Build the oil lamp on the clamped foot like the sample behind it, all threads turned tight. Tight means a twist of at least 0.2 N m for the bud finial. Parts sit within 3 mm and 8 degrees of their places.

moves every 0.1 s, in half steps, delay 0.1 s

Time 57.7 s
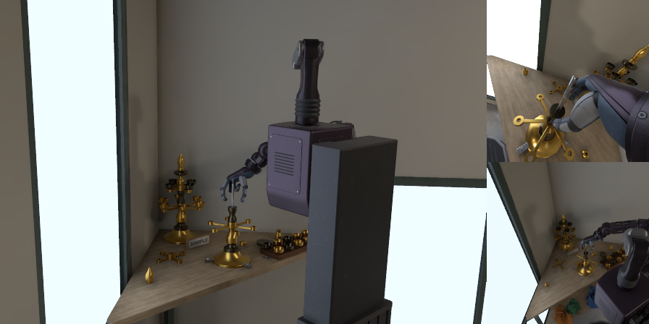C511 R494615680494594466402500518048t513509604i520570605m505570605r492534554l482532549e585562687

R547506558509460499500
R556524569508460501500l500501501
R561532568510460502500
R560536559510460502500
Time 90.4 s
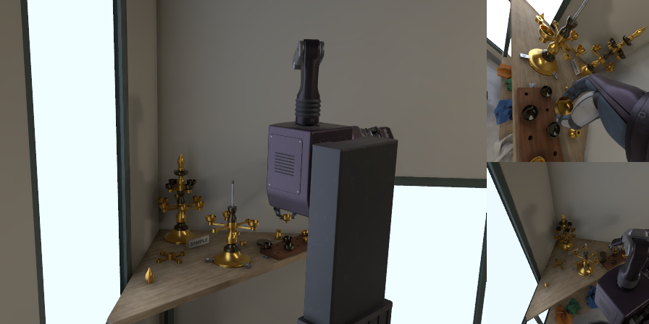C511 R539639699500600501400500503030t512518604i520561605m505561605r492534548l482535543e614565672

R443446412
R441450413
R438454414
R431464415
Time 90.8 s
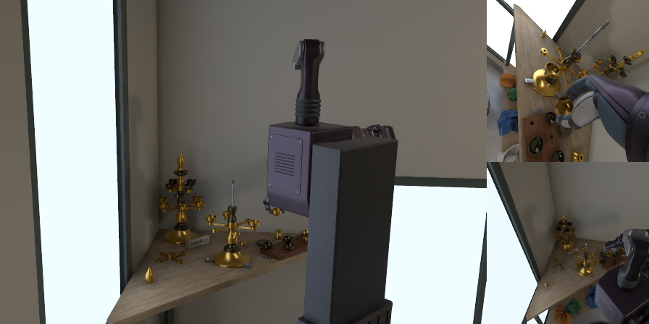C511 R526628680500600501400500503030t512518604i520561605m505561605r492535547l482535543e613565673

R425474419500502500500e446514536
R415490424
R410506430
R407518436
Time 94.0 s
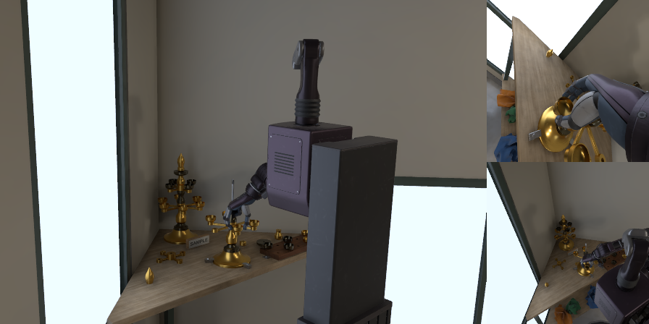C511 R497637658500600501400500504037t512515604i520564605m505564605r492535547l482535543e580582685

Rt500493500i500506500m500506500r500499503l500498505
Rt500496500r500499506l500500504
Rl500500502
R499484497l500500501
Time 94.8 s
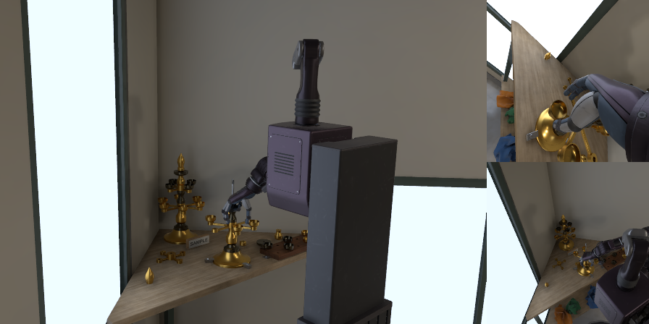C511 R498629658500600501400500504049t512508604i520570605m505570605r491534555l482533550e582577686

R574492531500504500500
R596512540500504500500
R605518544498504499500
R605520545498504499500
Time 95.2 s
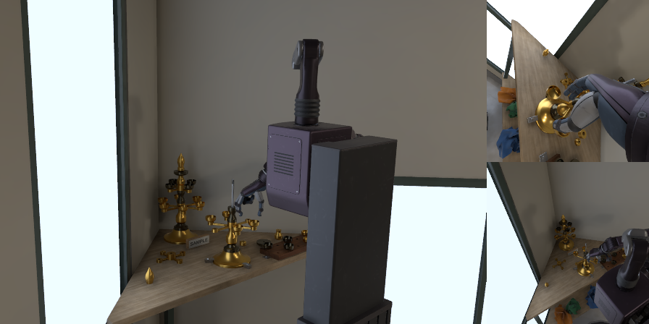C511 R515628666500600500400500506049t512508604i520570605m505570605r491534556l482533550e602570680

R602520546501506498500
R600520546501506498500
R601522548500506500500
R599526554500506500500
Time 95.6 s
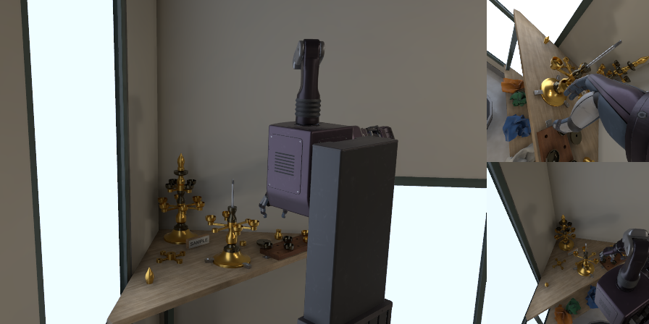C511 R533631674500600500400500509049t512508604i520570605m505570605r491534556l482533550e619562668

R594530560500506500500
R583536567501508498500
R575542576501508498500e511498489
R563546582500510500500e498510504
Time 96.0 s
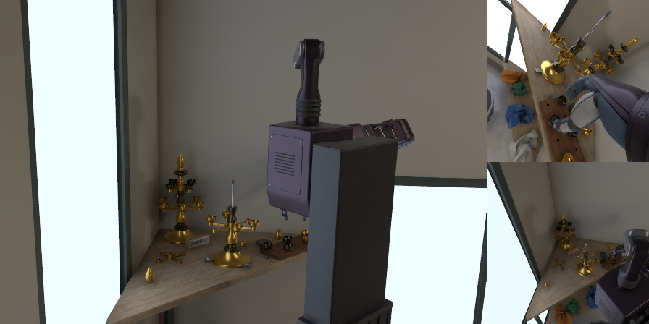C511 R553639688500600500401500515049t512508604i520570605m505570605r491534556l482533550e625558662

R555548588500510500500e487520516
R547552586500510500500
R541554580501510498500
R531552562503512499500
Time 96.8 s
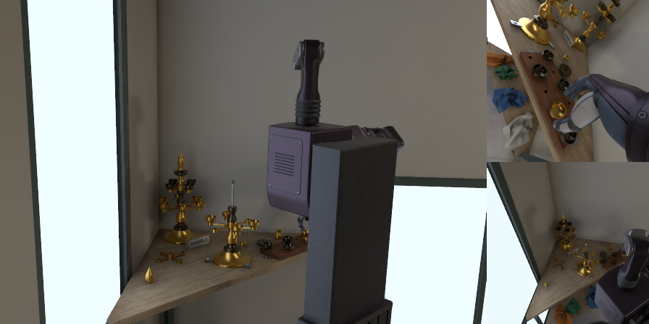C511 R566657711500600500404500528049t512508604i520570605m505570605r491534556l482533550e618566669

hold
hold
hold
hold
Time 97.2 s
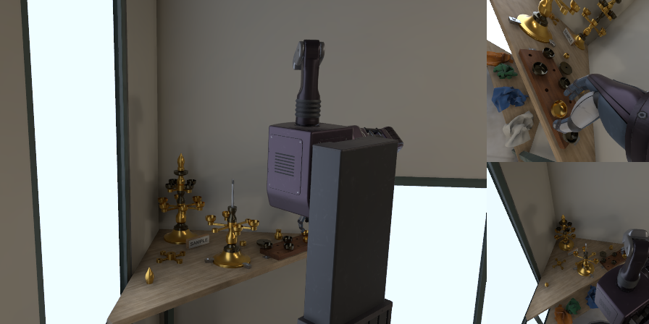C511 R566657711500600500404500529049t512508604i520570605m505570605r491534556l482533550e617566669

hold
hold
R496498498
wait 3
R491520507
R486540514
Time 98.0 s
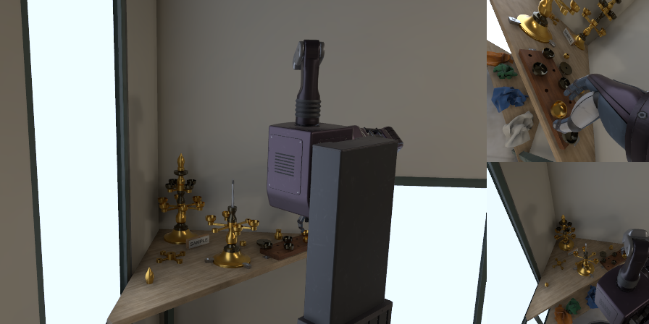C511 R566657711500600500404500529049t512508604i520570605m505570605r491534556l482533550e617567670

R488546514
R492536510t501506500i500494500m500494500
R497522503t501512500i500488500m500488500
Rt500512500i500488500m500488500
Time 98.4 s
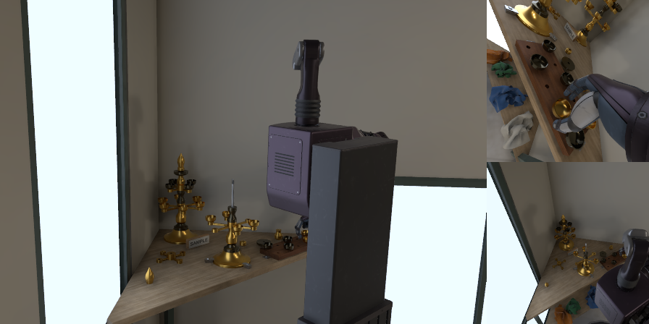C511 R564665713500600500404500529043t512511605i520567605m505567605r491534556l482533550e612572673

Rt500510500i500494500m500495500
Rt500502499i499498499m500499499
Rt501509498i499495499m500496498r500500498l500500499
Rt502516496i498491498m500492497l500500498
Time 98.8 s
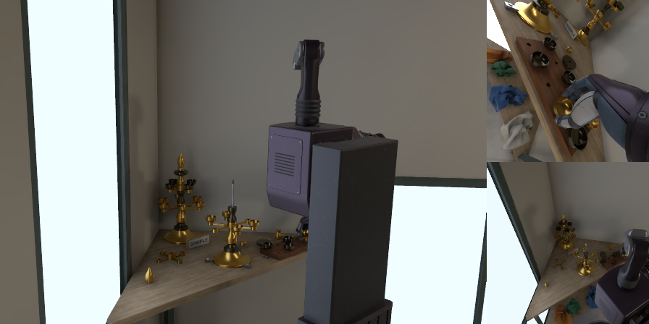C511 R564666713500600500404500529033t512516605i520561605m505561605r491534556l482533550e612572673

Rt502518496i499491498r500500497
Rt502519496i499489498m500491498l501500498
Rr500500498l501500498
R499484497r500500498
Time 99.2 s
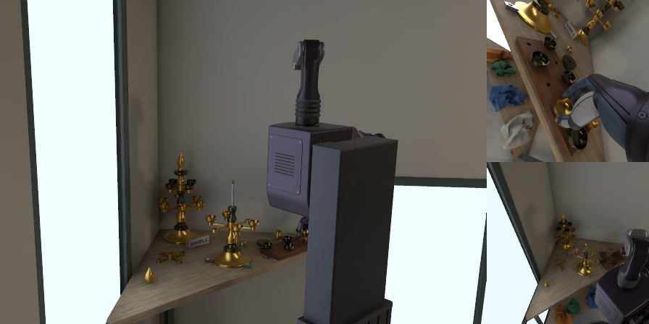C511 R564666713500600500404500529030t513517605i521560606m506560605r492534552l483533547e612572673

R499456497502502501500m499491497r500500498l500500498
R499422497
R497394497500504500500r500500498l500500498
R492382494498504499500
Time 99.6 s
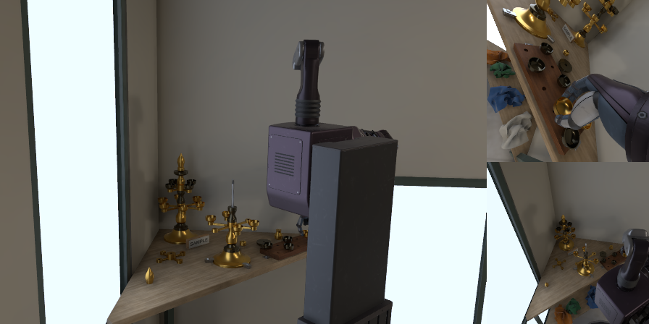C511 R564656713500600501405500530030t513517605i521560606m505559605r492533551l482533545e618565669

R484380491498506499500
R467386484r500501498l500501499
R448394479500504500500
R432404472500504500500
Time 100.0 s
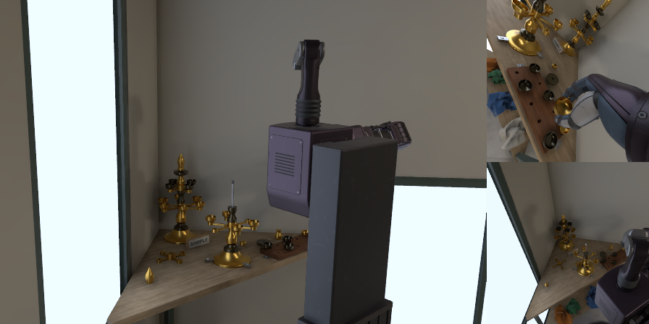C511 R558630711500600501406500533030t513517605i520560606m505559605r492534548l482534544e624558663

R419412466500504500500
R414418462500504500500
R410422461
R412422462499504502500
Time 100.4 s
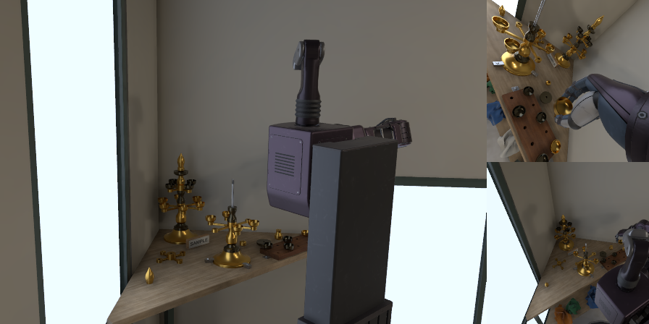C511 R545616705500600501406500535030t513517605i520560606m505559605r492534548l482534544e622558666

R410422461497504501500
R410422461498504499500
R410426461500504500500
R408432456500504500500
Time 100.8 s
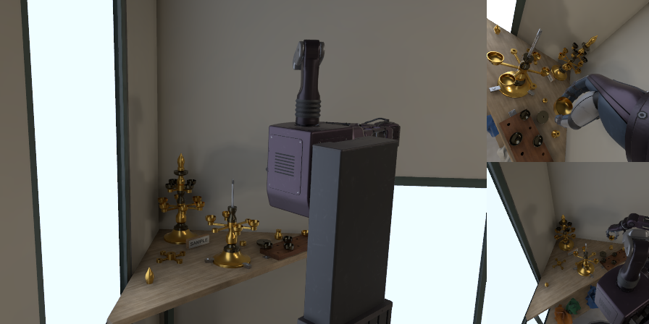C511 R525599697500600501407500538030t513517605i520560606m505559605r492534548l482534544e612561674

R405442448500506500500
R401456442500506500500e402496553
R399468435500508500500e396482548
R399482430500508500500
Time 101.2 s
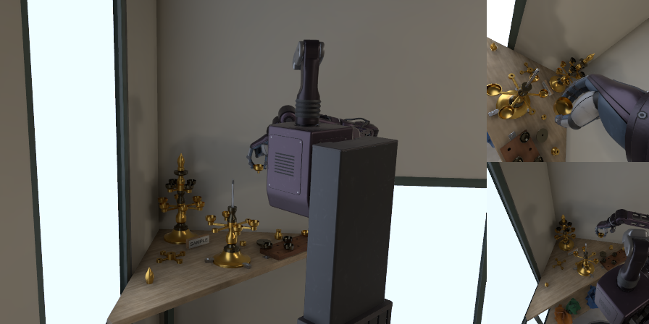C511 R509590688500600501409500541030t513517605i520560606m505559605r492534548l482534544e593560685

R401496425499510502500
R404514424499510502500
R411534427499510502500
R421556435500510500500
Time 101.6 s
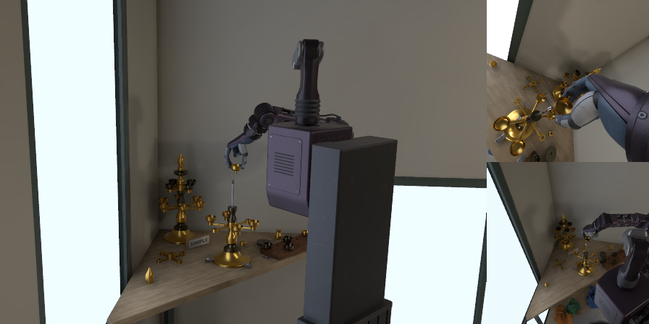C511 R490591674500600500412500547030t513517605i520560606m505559605r492534548l482534544e569561689

R434578445500508500500
R454596459502506501500
R473612476502504501500e458480496
R489616489500504500500
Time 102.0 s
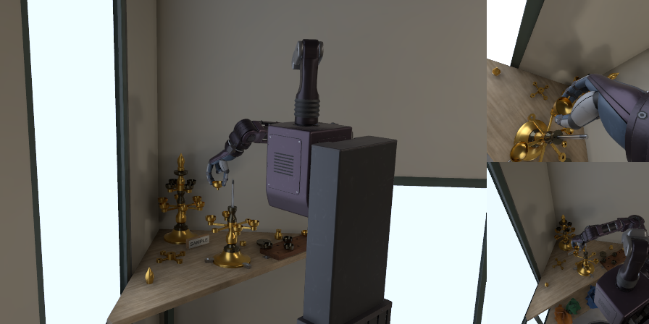C511 R478607664500600500414500551030t513517605i520560606m505559605r492534548l482534544e555565689

R499608497e476478496
R502598496499502502500e483518495
R501574498e489524495
R502552496e497534497
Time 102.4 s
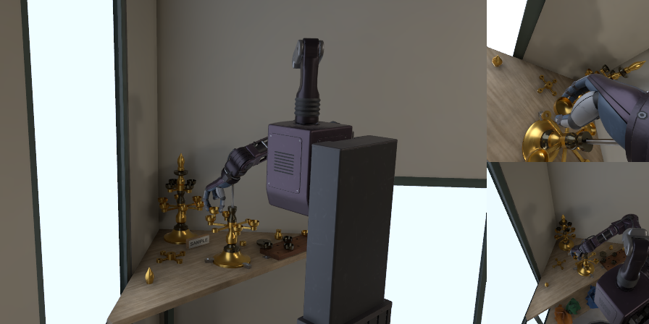C511 R477627664500600501415500553030t513517605i520560606m505559605r492534548l482534544e551565688

R501524498e499518497
Re500502500
hold
hold
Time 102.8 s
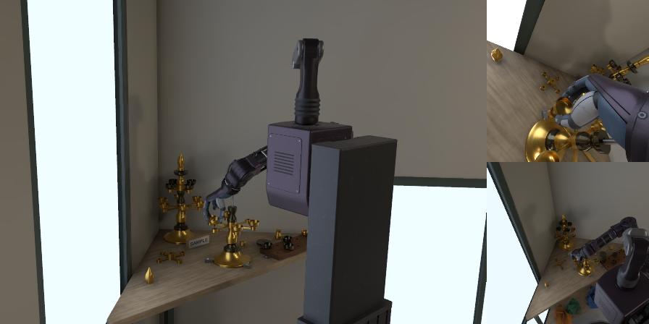C511 R478632664500600501415499553030t513517605i520560606m505559605r492534548l482534544e551567688

R502504496t501519495m500492498r500501499l500501499
R503510497
R503514497
R502512496
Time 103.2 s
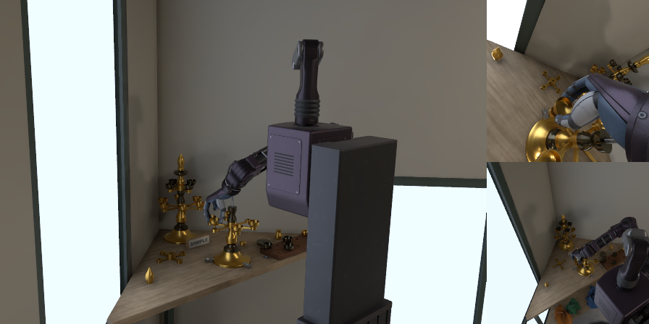C511 R478634663500600501415499553030t512517604i521560606m505560606r492535547l482535543e551568688

hold
R499502497
hold
hold
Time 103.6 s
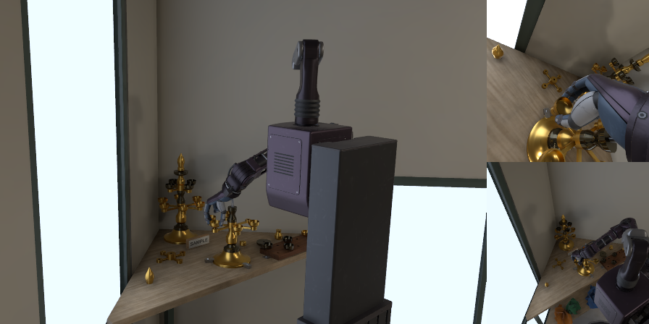C511 R478635663500600501415499553030t512517604i521560606m505560606r492535547l482535543e551569688

hold
hold
hold
R502500496
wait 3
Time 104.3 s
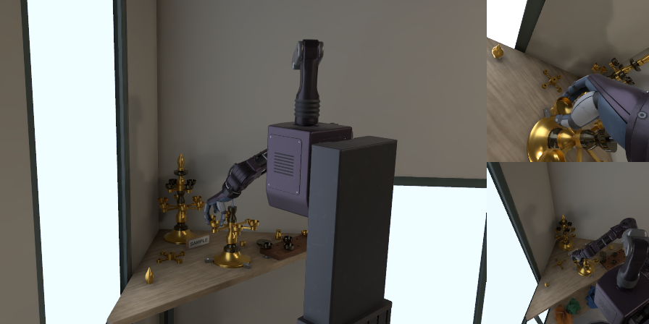C511 R478635663500600501415499553030t512517604i521560606m505560606r492535547l482535543e551569688

R500502500
R498506499t501514497i498492498m500494498r500501500
R498508499t500505499i499497499m500498499
Rt500499500i500501500m500501500r500499500
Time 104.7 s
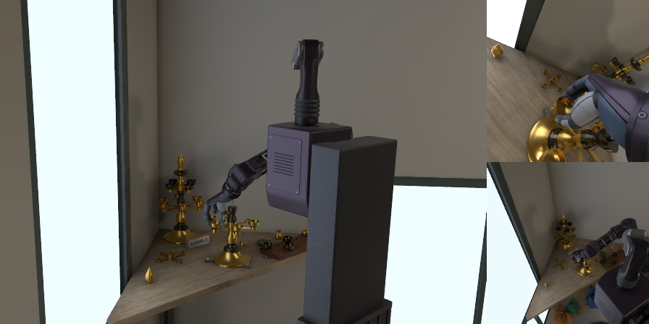C511 R478636663500600501415499553031t512517604i520560606m505560606r492536547l482535543e551570687

Rt500497500i501503500m500503500r500499500
Rt500496500i500505500m500505500
Rt500491500i500511500m500510500r500500503l500499503
Rt500494500i500508500m500508500r500499503
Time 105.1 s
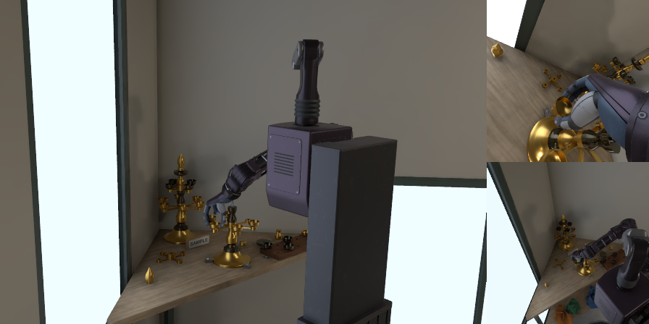C511 R478636664500600501415499553042t512512605i520567606m505566606r492535548l482535543e551570687

Ri500504500m500504500r500499506l501499505
Rl500500503
R499484497l500500502
R499456497r500500502l500500501
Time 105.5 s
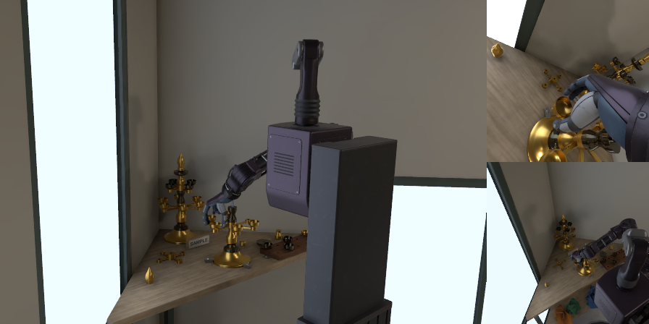C511 R478636664500600501415499553050t512508604i520571606m505570606r492534553l482534548e551569687

R501426498501502498500r500500502l501499502
R501402498501504498500e504434506
R501390498500506500500l500500501
R502382501500508500500l500500501e506398496
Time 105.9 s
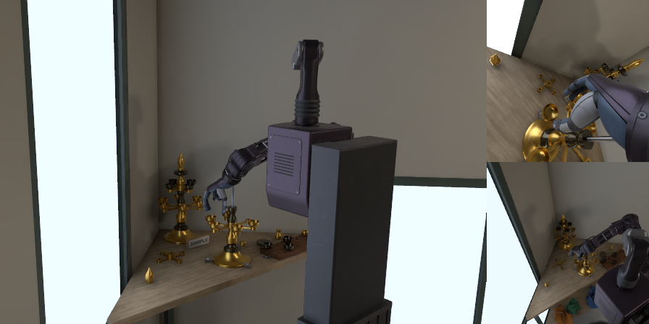C511 R478618664500600501416499555050t512508604i520571606m505570606r492534555l482533550e553558688

R517396511500512500500e519388491
R540414529500516500500e549408492
R563450547501520498500
R579490561501522498500
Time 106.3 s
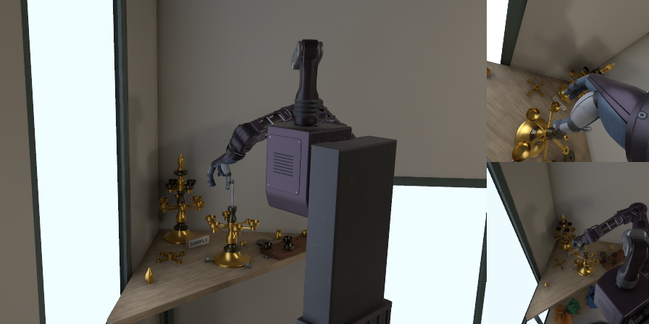C511 R485602669500600501422499563050t512508604i520571606m505570606r492534555l482533550e561542687

R585520567500524500500
R584534569500524500500
R583536567501524498500e596528492
R584536565501524498500
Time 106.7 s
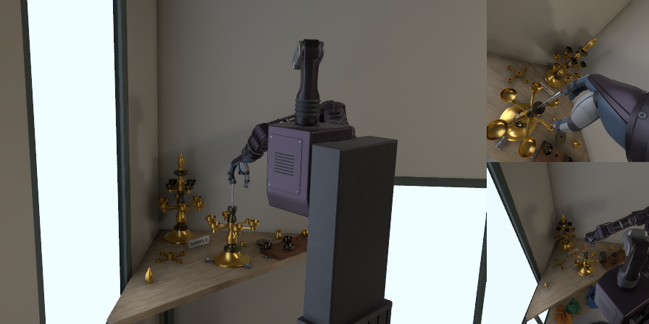C511 R504608685500600500435500576050t512508604i520571606m505570606r492534555l482533550e580548687

R585536566500524500500
R585538567500524500500
R587538568501524498500
R585538567501524498500
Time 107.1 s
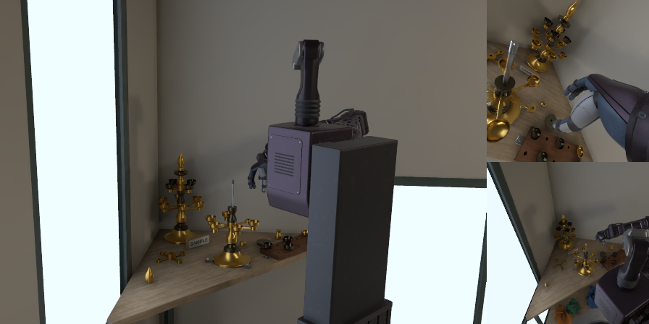C511 R521615698500600500448500585050t512508604i520571606m505570606r492534555l482533550e597555683

R585536567501524498500
R585538567500526500500
R584542565500526500500
R583550562500528500500
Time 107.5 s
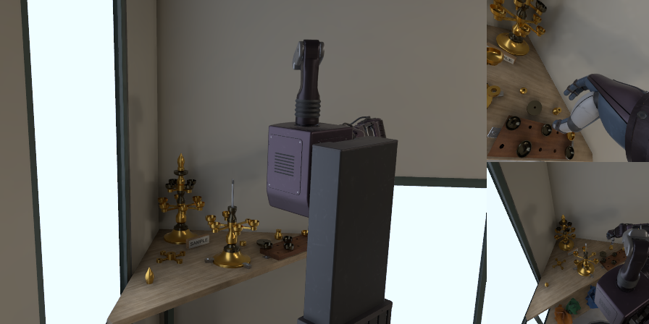C511 R536622710500600500462501592050t512508604i520571606m505570606r492534555l482533550e609559676

R578556558503530499500
R577564555503532499500
R573570549501534498500
R572578545500536500500
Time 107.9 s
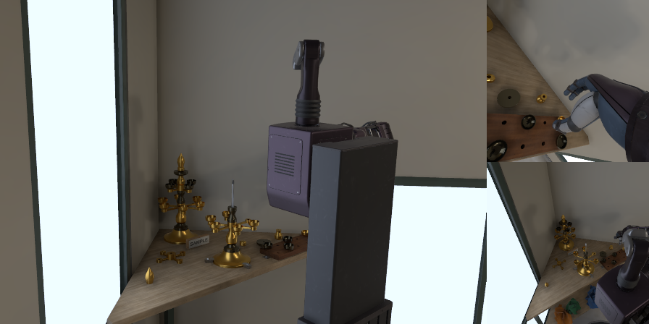C511 R551635722501600500482500598050t512508604i520571606m505570606r492534555l482533550e612562674

R564580539500534500500
R554582531502528501500
R537574522503520499500
R521564511501512498500
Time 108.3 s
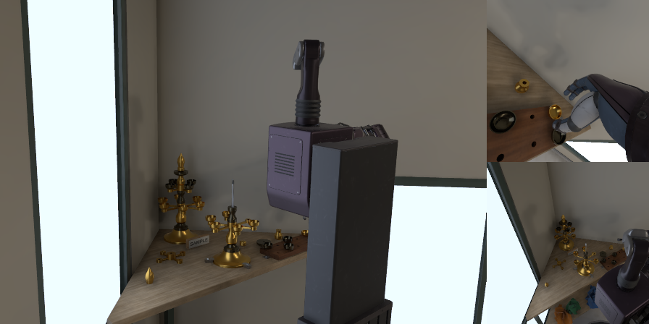C511 R563652729500600500502500600050t512508604i520571606m505570606r492534555l482533550e608565677

R507546503
R501524498
hold
R499498497
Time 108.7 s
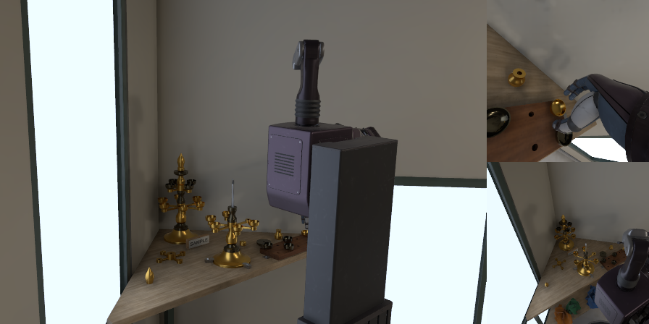C511 R563657729501600500503500600050t512508604i520571606m505570606r492534555l482533550e605567678

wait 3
R498498499
hold
R498498499
hold
hold
R501522509501500503500
R504542517
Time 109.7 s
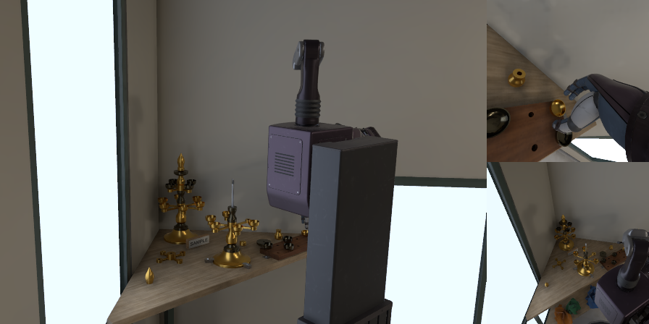C511 R563657729501600500503500600050t512508604i520571606m505570606r492534555l482533550e604568679

R507550516
R503538508t500506500i500495500m500494500
R499522502t500512500i500489500m500488500
Rt500512500i500489500m500487500
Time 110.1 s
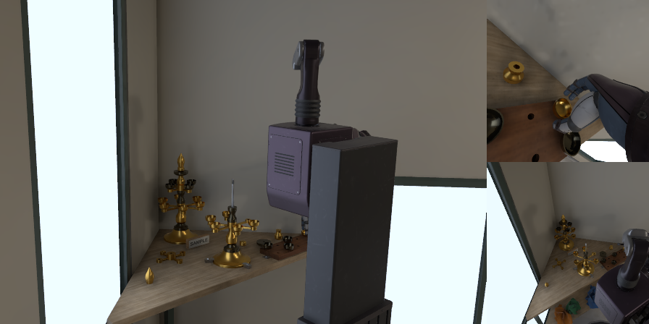C511 R564665732500600500503500600044t512511605i520568606m505567606r492534555l482533550e600572681

R499500497t500510500m500494500
Rt500500499m500498499
Rt501507499i499496499m500495498r500500499l500500499
Rt501514497i499493498m500491497r500500497l500500498
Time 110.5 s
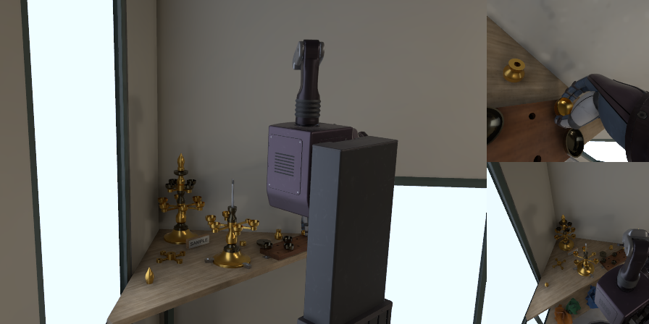C511 R564666732500600500503500600032t513516605i520559606m505561606r492534555l482533550e600572681

Rt501519496i499492498m500490497
Rt501513497i499496499m500493498l501500498
Ri499496499r500500498l501500498
R499484497r500500498
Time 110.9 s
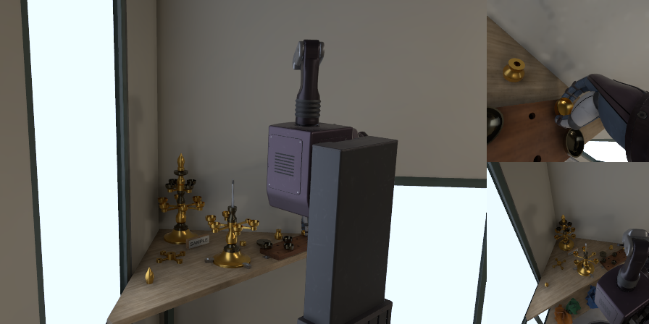C511 R564666732500600500503500600031t513517604i520559605m505560606r492533552l483533548e600572681

R499460497t500512498r500500498l500500498
R483444489502496501500
R456446471500490500500r499500498l500500498
R432454455500484500500
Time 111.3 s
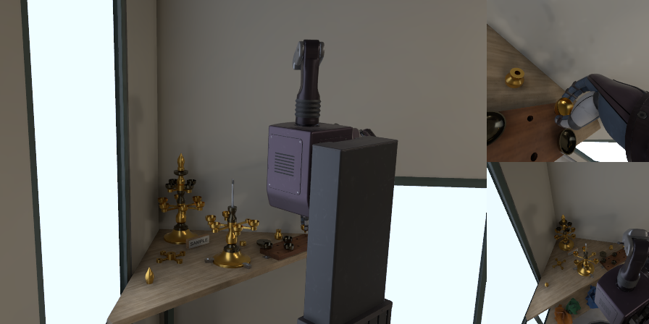C511 R561657730499600500501500600031t513516604i520559605m505560606r492533550l482533546e604568679

R416460446500480500500e488486508
R411462444500478500500r500501498l500501499
R409462443500478500500
R410460441500478500500
